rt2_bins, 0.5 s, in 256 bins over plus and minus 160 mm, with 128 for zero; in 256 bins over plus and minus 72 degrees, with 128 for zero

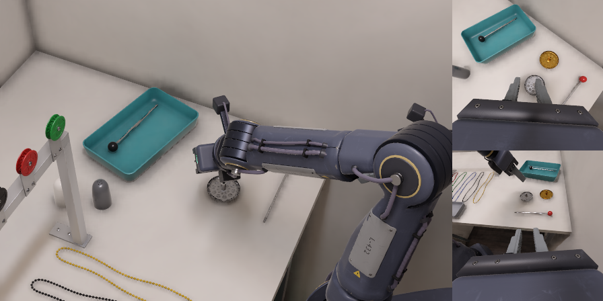R 335 79 141, 31 70 -64, 91 -41 0, 24. L 433 341 102, 57 8 -82, 5 -100 -6, 32. Camera -431 544 1137, 64 -17 -75, -20 -98 4

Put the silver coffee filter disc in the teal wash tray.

0 128 128 128 128 128 128 199 117 108 95 124 117 150 182
